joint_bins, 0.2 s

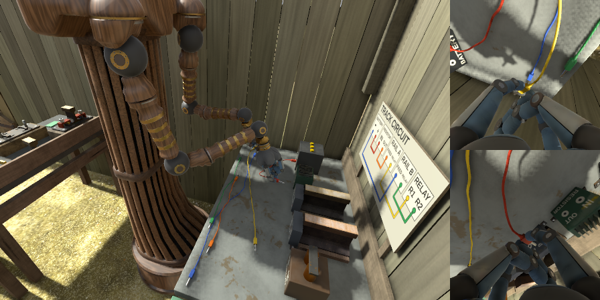R joints -18 11 -23 98 -15 -92 47, 612 63 110, 42 -7 -91, 90 -13 42, 0, tips 0 35 114, 14 0 179, 0 -8 139, -15 0 179. L joints -49 -25 36 125 -10 -97 72, 453 351 96, 23 36 -90, -49 -76 -43, 0, tips 0 -35 114, 14 0 179, 0 8 139, -14 1 179. Torso joints 554. Base. Camera 593 -861 860, -22 80 -55, 96 29 4

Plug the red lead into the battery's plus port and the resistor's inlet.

118 140 123 112 132 131 138 0 128 128 128 128 128 128 128 128 128 128 128 128 126 107 123 144 138 138 121 0 128 128 128 128 128 128 128 128 128 128 128 128 127 128 128 128
